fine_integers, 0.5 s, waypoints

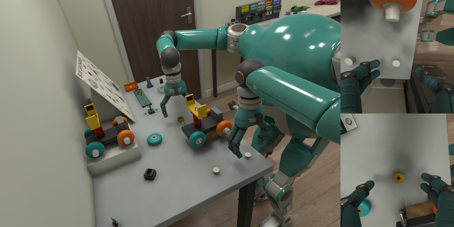R 447 -148 51, 0 -1 -100, -96 27 0, 97, tips 0 -57 145, 12 57 147, -12 57 147. L 348 160 48, 0 7 -100, -100 1 0, 72, tips 0 45 145, 12 -44 147, -12 -44 146. Base. Camera 679 493 489, -24 -80 -54, -91 38 -16
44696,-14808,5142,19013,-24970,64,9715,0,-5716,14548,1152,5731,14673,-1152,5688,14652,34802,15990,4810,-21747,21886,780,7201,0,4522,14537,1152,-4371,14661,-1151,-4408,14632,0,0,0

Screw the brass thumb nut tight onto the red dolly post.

44674,-14779,5180,19018,-25011,89,6387,0,-4439,14535,1152,3426,14669,-1151,3398,14647,34858,15955,4843,-21773,21917,640,7207,0,4545,14536,1151,-4464,14662,-1152,-4462,14625,26,-35,0
